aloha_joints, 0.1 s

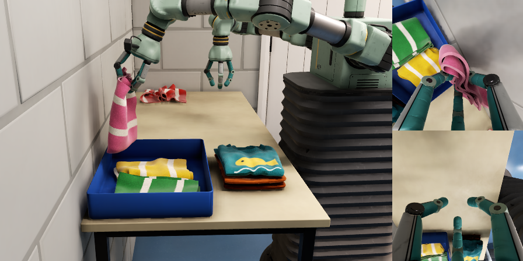R joints 98 50 -88 119 -121 115 66, 426 -231 189, 0 0 -100, -82 57 0, 44, tips 0 -30 147, 26 15 147, -26 15 146. L joints 112 19 -118 53 -97 75 11, 743 200 273, 45 0 -89, 89 0 45, 12, tips 0 17 147, 10 -7 147, -11 -5 147. Torso joints 325. Base. Camera 645 1305 506, -8 -95 -31, -100 8 1
[1.951, 0.331, -2.055, 0.931, -1.685, 1.312, 0.195, 0.08, 0.000, 0.017, 0.147, 0.010, -0.007, 0.147, -0.011, -0.005, 0.147, 1.704, 0.878, -1.544, 2.081, -2.105, 2.012, 1.145, 0.31, 0.000, -0.030, 0.147, 0.026, 0.015, 0.147, -0.026, 0.015, 0.146, 0.325, 0.000, 0.000, 0.000]

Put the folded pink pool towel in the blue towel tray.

[1.912, 0.311, -2.050, 0.866, -1.674, 1.305, 0.166, 0.00, 0.000, -0.001, 0.138, -0.010, 0.006, 0.133, 0.011, 0.006, 0.132, 1.704, 0.878, -1.544, 2.081, -2.105, 2.012, 1.145, 0.31, 0.000, -0.030, 0.147, 0.026, 0.015, 0.147, -0.026, 0.015, 0.146, 0.325, 0.000, 0.000, 0.000]
